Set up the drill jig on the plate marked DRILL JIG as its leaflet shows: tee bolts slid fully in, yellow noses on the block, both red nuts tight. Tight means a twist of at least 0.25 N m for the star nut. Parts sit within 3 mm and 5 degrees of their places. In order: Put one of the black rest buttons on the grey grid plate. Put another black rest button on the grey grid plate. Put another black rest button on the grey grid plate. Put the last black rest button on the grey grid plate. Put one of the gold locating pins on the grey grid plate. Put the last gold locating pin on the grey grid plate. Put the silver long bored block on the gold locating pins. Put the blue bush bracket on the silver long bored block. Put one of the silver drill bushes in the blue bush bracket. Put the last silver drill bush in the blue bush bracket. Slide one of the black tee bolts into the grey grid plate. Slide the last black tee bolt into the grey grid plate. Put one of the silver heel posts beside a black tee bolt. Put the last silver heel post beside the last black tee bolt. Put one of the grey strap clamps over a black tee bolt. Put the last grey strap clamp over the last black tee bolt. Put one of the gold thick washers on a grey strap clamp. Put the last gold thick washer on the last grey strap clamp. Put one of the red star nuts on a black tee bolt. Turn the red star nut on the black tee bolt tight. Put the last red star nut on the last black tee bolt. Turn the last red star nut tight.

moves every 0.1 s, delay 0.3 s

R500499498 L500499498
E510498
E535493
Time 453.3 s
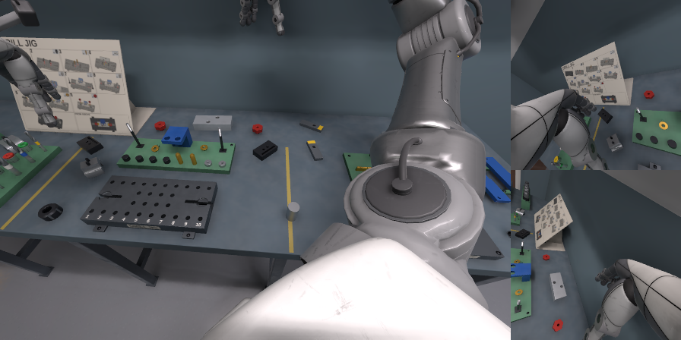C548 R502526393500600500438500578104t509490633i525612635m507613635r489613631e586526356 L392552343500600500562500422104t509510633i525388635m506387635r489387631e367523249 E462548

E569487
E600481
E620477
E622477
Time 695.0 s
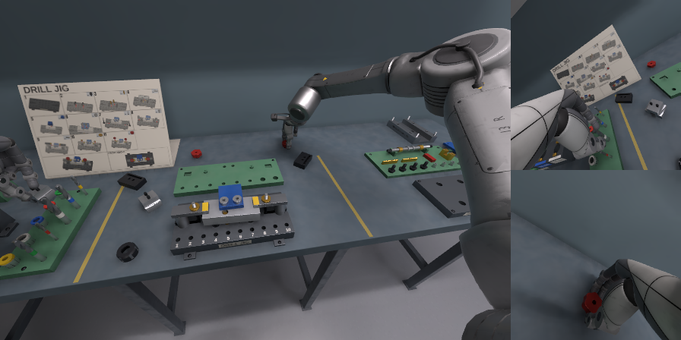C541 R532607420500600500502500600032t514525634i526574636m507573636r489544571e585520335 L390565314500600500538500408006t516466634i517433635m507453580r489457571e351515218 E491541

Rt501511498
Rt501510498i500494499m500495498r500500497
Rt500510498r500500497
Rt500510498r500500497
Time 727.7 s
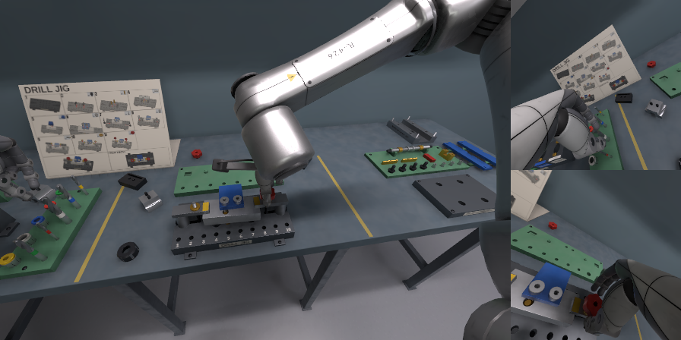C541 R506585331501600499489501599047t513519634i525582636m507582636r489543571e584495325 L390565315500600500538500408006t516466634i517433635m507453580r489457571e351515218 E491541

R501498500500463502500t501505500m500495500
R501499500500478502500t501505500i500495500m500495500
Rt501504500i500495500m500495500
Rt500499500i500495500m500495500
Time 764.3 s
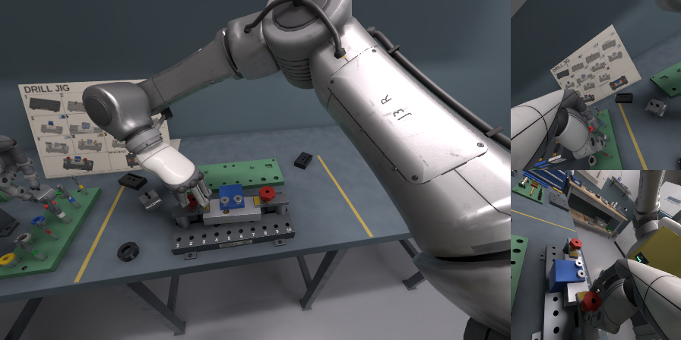C541 R463584323500600501572501430029t515528634i526574635m507571635r489547560e521506328 L391565314500600500538500408006t516466634i517433635m507453580r489457571e352515218 E491541

R501499500499559501500t499511498
R502499500499560501500t499511498
R502499500499559501500t499510498i499494499e549484498
R502499499499550501500t500504499i500498500m500499500
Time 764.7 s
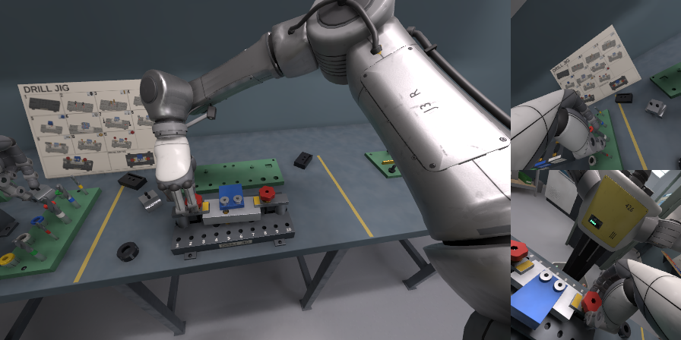C541 R463584323501600501495501400029t515528634i526574635m507571635r489547560e539505333 L390565314500600500538500408006t516466634i517433635m507453580r489457571e351515218 E491541

R502499499499537502500t500500499i500501500m500501500
R501499499500522502500
R501499499500509501500t500499500i500501500m500501500
Ri500501500m500501500
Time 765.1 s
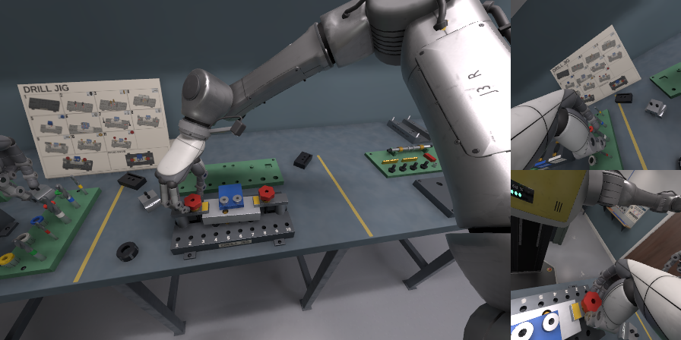C541 R463584323501600500434501425030t515527634i526574635m507572635r489547560e552499332 L390565314500600500538500408006t516466634i517433635m507453580r489457571e351515218 E491541

Rt500498500i500503500m500503500
Rt499495500i500506500m500507500r500499502
Rt499494500i500506500m500508500r500498506
Rr500497507
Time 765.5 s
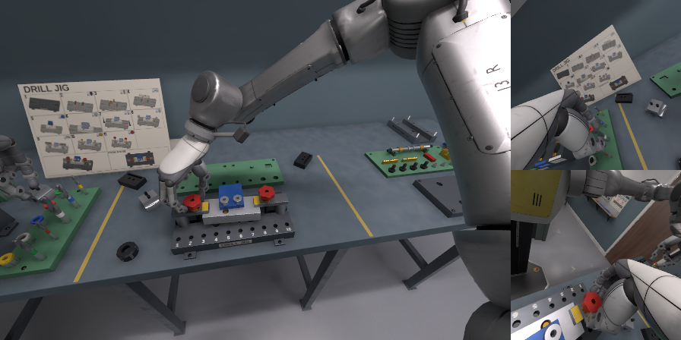C541 R463584323500600500425500434034t514525634i526576635m507574635r489547560e556496330 L390565314500600500538500408006t516466634i517433635m507453580r489457571e351515218 E491541

R502500499500492500500r500498507
R502500499500479501500m500501500r500499505
R501499500500464501500
R501499500500451500500r500500502
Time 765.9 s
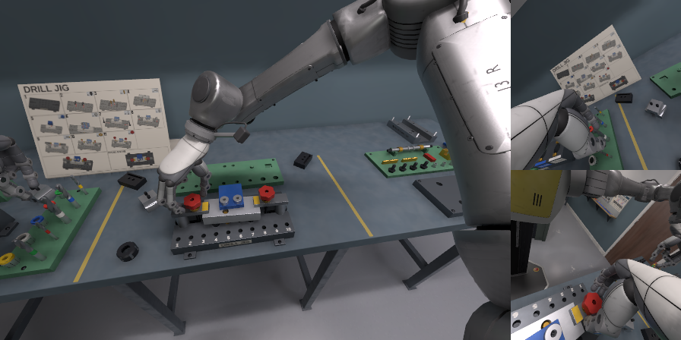C541 R463583323500600500426500433046t514520634i526582635m507581635r489544567e556496331 L390565314500600500538500408006t516466634i517433635m507453580r489457571e351515218 E491541

R500499499500444500500e449518503
R500500498500441499500
R501499498501441499500
R502499498501441499500
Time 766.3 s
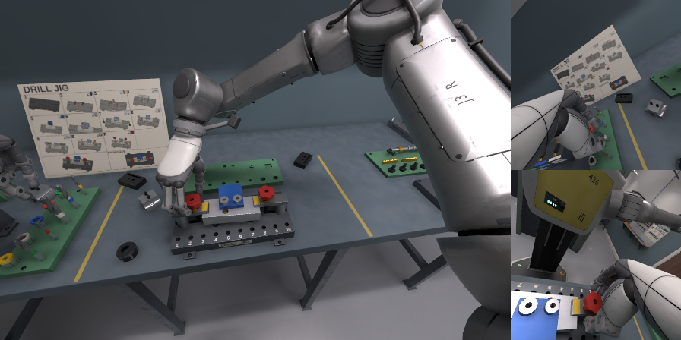C541 R463584323499600500474500403047t513519634i526582635m507582635r489544571e548503334 L390565314500600500538500408006t516466634i517433635m507453580r489457571e351515218 E491541

R502499498501441499500e454500484
R501499498501441499500
R501498499501441499500
R502499499501441499500e477486482
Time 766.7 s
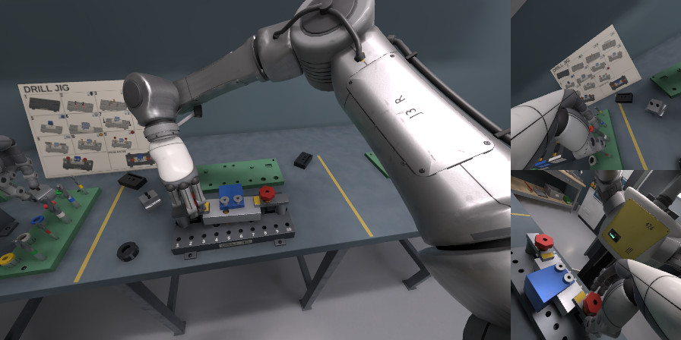C541 R464584323498600499565500424047t513519634i526582635m507582635r489544571e524507330 L390565314500600500538500408006t516466634i517433635m507453580r489457571e351515218 E491541

R502499499501441499500
R502498499502441499500
R501498500502441500500
R501498500501441500500e511479493
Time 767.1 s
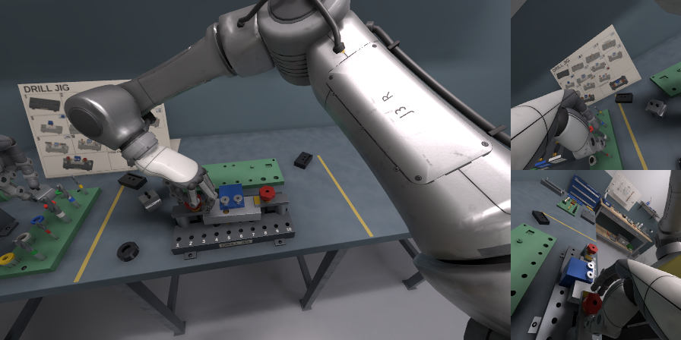C541 R464584323500600498600500500047t513519634i526582635m507582635r489544571e515502323 L391565314500600500538500408006t516466634i517433635m507453580r489457571e352515218 E491541

R501499500501441500500
R501498500501442500500
R501498500500441500500e535487506
R501498500500441501500
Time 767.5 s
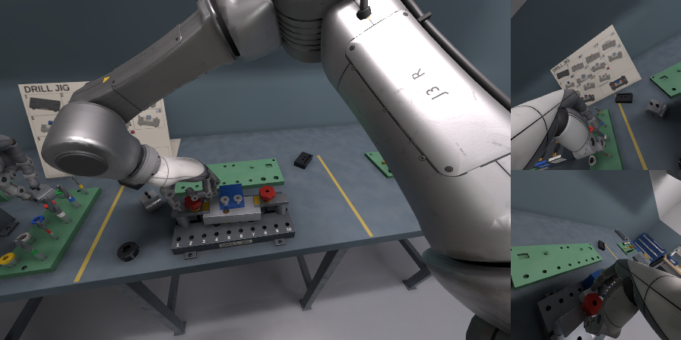C541 R464584324501600499566500576047t513519634i526582635m507582635r489544571e520494321 L391565315500600500538500408006t516466634i517433635m507453580r489457571e351515219 E491541

R501499499500441501500
R501499499500441501500e557506516
R501499499500440501500
R501499499500441501500
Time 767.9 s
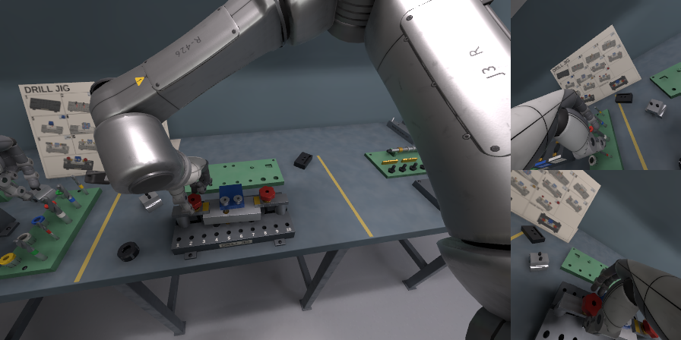C541 R463584324501600500486500599047t513519634i526582635m507582635r489544571e537491325 L390565315500600500538500408006t516466634i517433635m507453580r489457571e351515219 E491541

R501498499500449502500t501504500i500496500m500497500
R501498500499461502500t501505500i500495500m500496500e536522510
R500498500499477502500i500495500
R500499499499491502500t501504500i500495500m500496500
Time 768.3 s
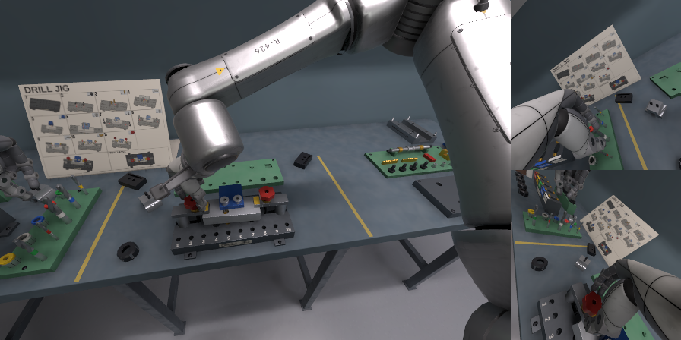C541 R463584324502600501418501557045t514520634i526581635m507581635r489544571e560498331 L390565315500600500538500408006t516466634i517433635m507453580r489457571e351515218 E491541

Ri500495500m500496500
Rt501503500i500495500m500496500
Rt500499500i499500500m500496500
R502499499500500500500i500501500m500496501
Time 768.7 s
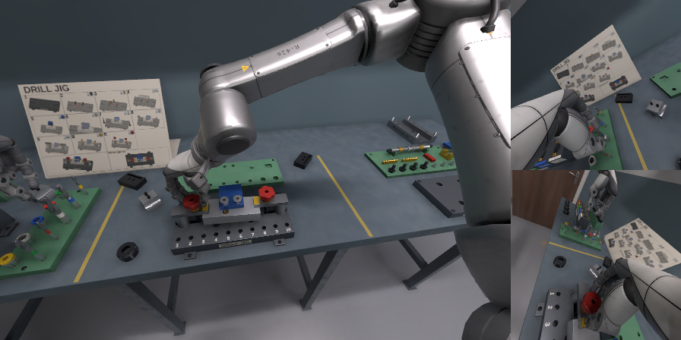C541 R463584324500600501408500539036t514524634i526575635m507577635r489544571e565501333 L390565314500600500538500408006t516466634i517433635m507453580r489457571e351515218 E491541

Rt500499500m500496501
R501499499m500495500
Rt500503500i500498500m500499499
Rt501508499i499496499m500498498r500500498
